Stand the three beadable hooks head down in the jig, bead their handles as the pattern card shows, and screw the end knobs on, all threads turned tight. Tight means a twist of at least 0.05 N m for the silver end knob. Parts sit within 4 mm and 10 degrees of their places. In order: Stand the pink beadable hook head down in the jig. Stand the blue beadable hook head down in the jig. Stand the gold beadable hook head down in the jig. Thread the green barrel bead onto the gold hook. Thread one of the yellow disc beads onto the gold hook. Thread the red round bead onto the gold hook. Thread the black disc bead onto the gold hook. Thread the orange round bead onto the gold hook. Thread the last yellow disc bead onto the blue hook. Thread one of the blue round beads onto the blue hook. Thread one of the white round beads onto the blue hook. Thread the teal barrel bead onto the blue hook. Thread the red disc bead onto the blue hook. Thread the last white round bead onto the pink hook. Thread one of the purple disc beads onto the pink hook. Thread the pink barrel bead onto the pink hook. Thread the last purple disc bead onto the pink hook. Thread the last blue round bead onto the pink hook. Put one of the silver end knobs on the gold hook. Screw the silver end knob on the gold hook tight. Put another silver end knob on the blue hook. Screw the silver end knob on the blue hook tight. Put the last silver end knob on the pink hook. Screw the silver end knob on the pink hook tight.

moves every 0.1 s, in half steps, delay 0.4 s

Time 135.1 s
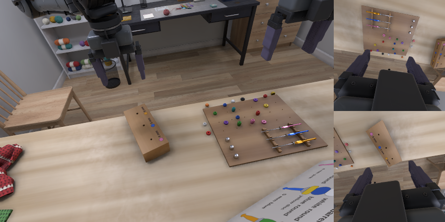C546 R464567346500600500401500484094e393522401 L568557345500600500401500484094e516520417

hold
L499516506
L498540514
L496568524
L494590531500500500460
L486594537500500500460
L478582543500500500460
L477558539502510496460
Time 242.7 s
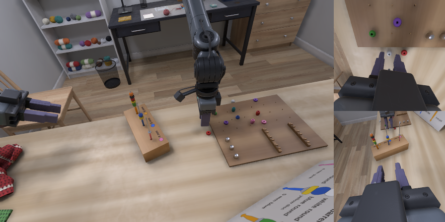C546 R413582332583552520524500403030e322479342 L523623352500600500501500400027e513523430

L501500502500500500473
hold
L500500500
hold
hold
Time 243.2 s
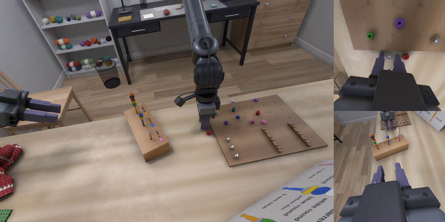C546 R413582332583552520524500403030e322479342 L523627352500600500502500400027e513524428

hold
hold
hold
L500474500500502500500
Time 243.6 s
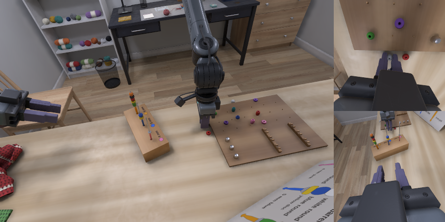C546 R413582332583552520524500403030e322479342 L523627352500600500502500400013e513524428

L497446500500508500500
L490424500500520500500e505490535
L476410499501532502500e506488533
L458410495501538502500e503490526
L443418492500538500500e501494517
L433424492500538500500
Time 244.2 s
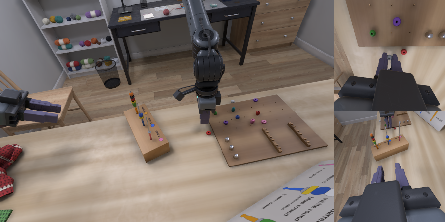C546 R413582332583552520524500403030e322479342 L522619352500600500497500400013e512523431

L425428493500538500500
L421434491501538502500
L420438489503538500500
L412448489500538500500
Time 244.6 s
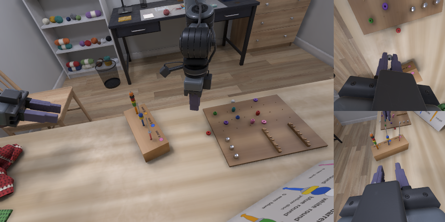C546 R413582332583552520524500403030e322479342 L512600351500600499470499405013e514521437

L407462489500538500500
L403480490501538502500
L402496489501536502500
L419504491500528500500
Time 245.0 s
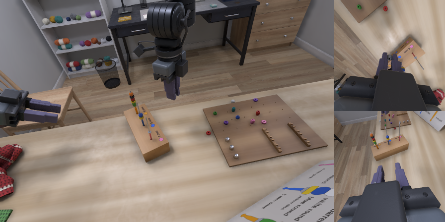C546 R413582332583552520524500403030e322479342 L494586349500600500444500417013e515521437

L443506492500518500500
L469504496500508503500
hold
L501500502
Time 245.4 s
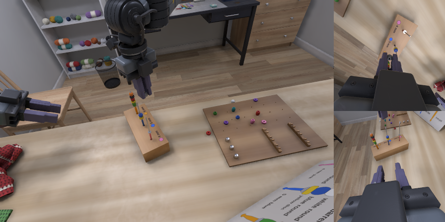C546 R413582332583552520524500403030e322479342 L474582347501600500423500436013e516524427

hold
L500502500
L502512499
L502522496
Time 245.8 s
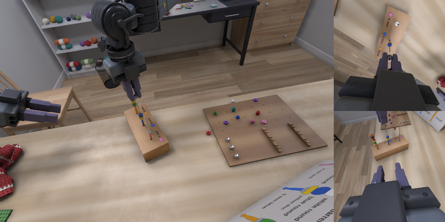C546 R414582332583552520524500403030e322479342 L468583346500600500420500441013e515525422

L500526497
L499526498
L500536500
L500546500
L500546500
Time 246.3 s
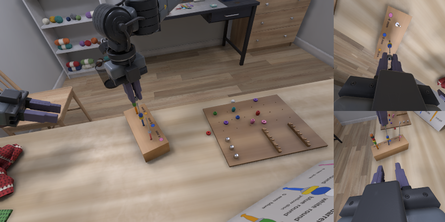C546 R413582332583552520524500403030e322479342 L468586346500600500420500441013e516525421

L498536501500500500513
L500520503
hold
L500502500
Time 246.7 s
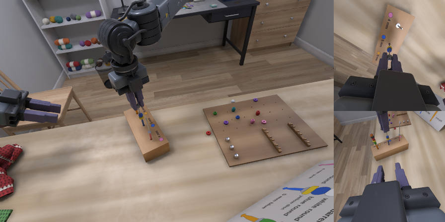C546 R413582332583552520524500403030e322479342 L468594346500600500420500440013e518525419

hold
hold
hold
hold
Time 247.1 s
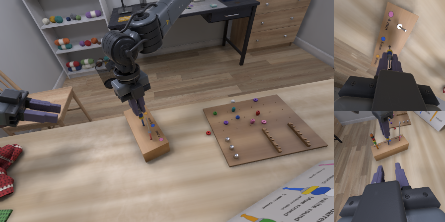C546 R413582332583552520524500403030e322479342 L468599346500600500420500440015e520525417

L500476500
L501450502
L507428502500498500500
L521420504500496500500
L553446512500492500500e483492549
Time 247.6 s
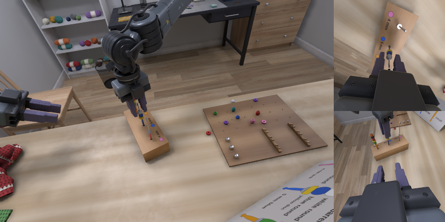C546 R413582332583552520524500403030e322479342 L468598346500600500420500440026e520525417

L583482521502490499500
L597506525502488499500
L597516525500488500500
L593528523500488500500
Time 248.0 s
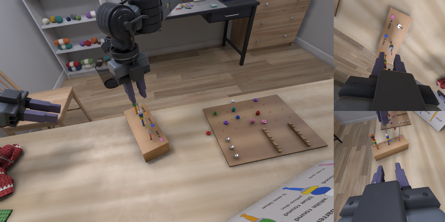C546 R413582332583552520524500403030e322479342 L471583347499600499421499439026e516525423

L591536522500488497500
L587542520500488497500
L589546521500488500500
L586548521500488500500
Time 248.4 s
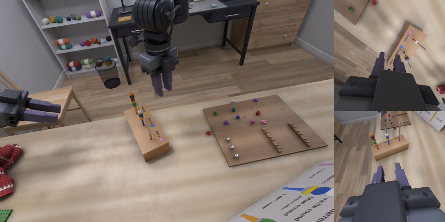C546 R413582332583552520524500403030e322479342 L492584352499600500427499432026e514521437

L586546521499488498500e505498503
L586546521499488498500e510500500
L587548523500488500500
L583548521500488500500
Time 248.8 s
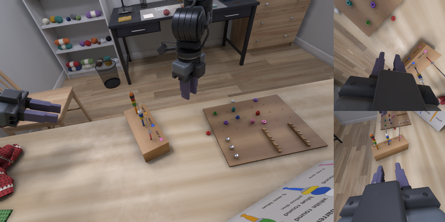C546 R413582332583552520524500403030e322479342 L512594357499600500433500425026e512519443

L585546520500488497500
L587546520500488497500
L583544521500488500500
L565534515500492500500
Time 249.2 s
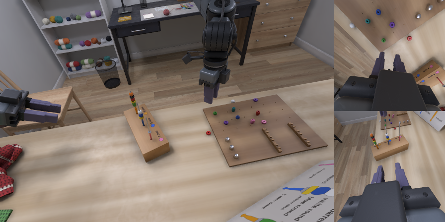C546 R413582332583552520524500403030e322479342 L531605362499600500441500419026e511519442

L544522511500494500500
L522512505
hold
L500500500
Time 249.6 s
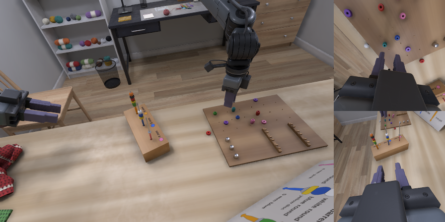C546 R414582332583552520524500403030e322479342 L549615366500600500448500414026e516521438

hold
L498502501
L500516500
L500532500
L500534500499500498500
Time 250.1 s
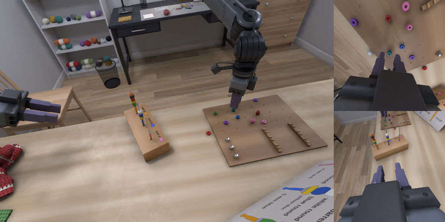C546 R413582332583552520524500403030e322479342 L553617367499600500450500414026e518521436

L498530501
L500518500
L500506497
hold
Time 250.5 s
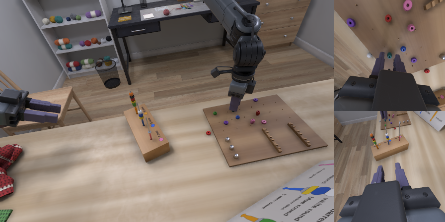C546 R414582332583552520524500403030e322479342 L553622367500600500450500414026e520521435

L498500501502500499474
hold
hold
hold
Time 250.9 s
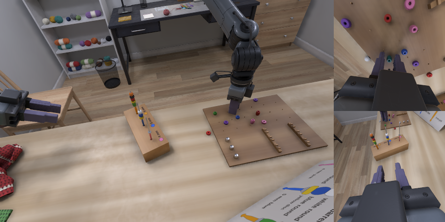C546 R414582332583552520524500403030e322479342 L553625367500600500450500414026e521521434

hold
hold
hold
hold
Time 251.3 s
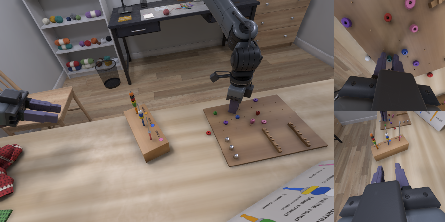C546 R413582332583552520524500403030e322479342 L553625367501600501450501414013e521521434

L500474500498502501500e499496511
L499446498
L485424497500506500500
L463414491500510500500
L440424486501512502500
L421438481503512500500
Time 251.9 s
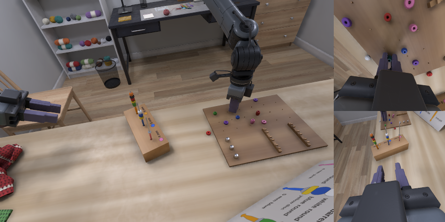C546 R413582332583552520524500403030e322479342 L553623367500600500449500414012e521521435

L409450478502514499500
L404456476500514500500
L403458475500512503500
L402458476500512503500
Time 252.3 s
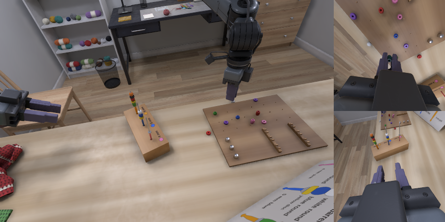C546 R414582332583552520524500403030e322479342 L546606365500600499444500417012e512520439

L402458476500512500500
L406458475500512500500
L405460474500512503500
L402464476500512503500
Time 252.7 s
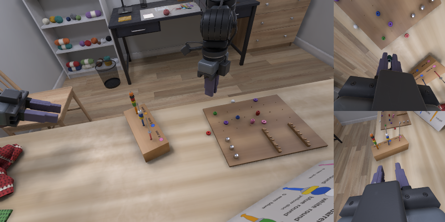C546 R414582332583552520524500403030e322479342 L525595360501600500436500423012e508519443

L400472474500512500500e510516458
L399482473500514500500
L396494473501514502500
L399502476501512502500
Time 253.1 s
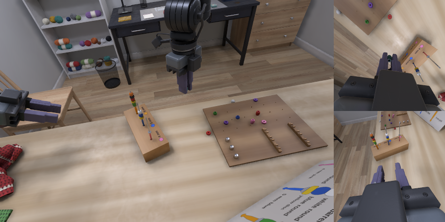C546 R414582332583552520524500403030e322479342 L504586355500600500429500430012e511519442

L421506481500508500500
L445506485498506501500
L471504492
hold
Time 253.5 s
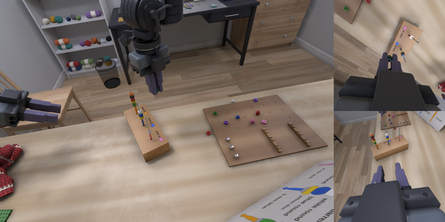C546 R414582332583552520524500403030e322479342 L481581349501600500422500437012e514523431

hold
hold
L500514500
L500528500
